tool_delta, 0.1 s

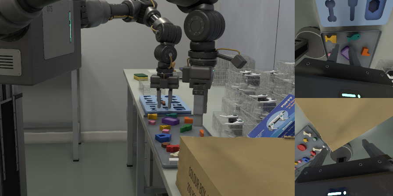R 130 248 926, 0 100 0, -22 0 -98, 110. L 75 386 1576, 1 100 0, 99 -1 -15, 31. Camera 452, 0 22 98, 100 -2 0

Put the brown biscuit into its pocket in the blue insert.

R500500500500500500500 L432509500500500510500
